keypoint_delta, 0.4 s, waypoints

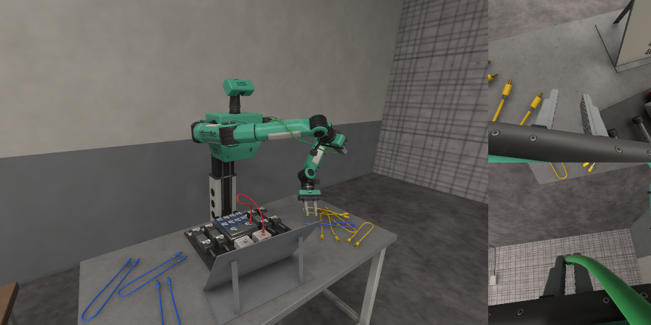R 441 239 993, 70 58 41, -52 4 85, 12. L 343 571 1021, 2 78 -63, -100 -1 -5, 32. Base. Camera 706, 0 29 96, 100 -1 0

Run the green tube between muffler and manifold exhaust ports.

R458456498531444493548448474 L499500500 B500500500
